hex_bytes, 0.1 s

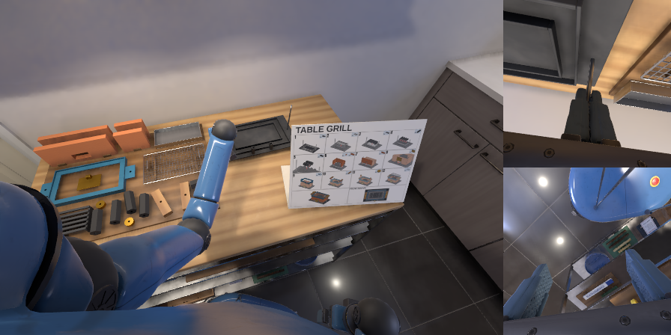R 239 750 15, -1 100 0, -97 -1 23, 94. L -126 651 642, -18 72 67, -97 0 -26, 6. Base. Camera 1595, 0 81 59, 100 0 0

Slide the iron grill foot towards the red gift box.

80080080080080080000080182E800800800800FFF800800800
